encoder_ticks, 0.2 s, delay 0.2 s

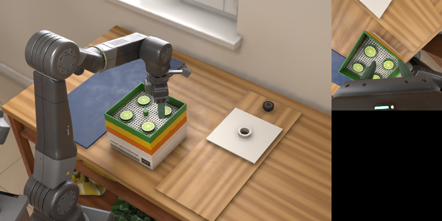R joints 19 22 87 0 71 47, 451 -206 215, 0 1 -100, -92 -40 0, 62. Torso joints 469. Base. Camera -714 -622 1352, 69 24 -68, 28 -96 -4
2270,2301,3041,2053,2853,2578,62,469,0,0,2048

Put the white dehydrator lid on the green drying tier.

2356,2425,2859,2049,2908,2493,62,469,0,0,2048
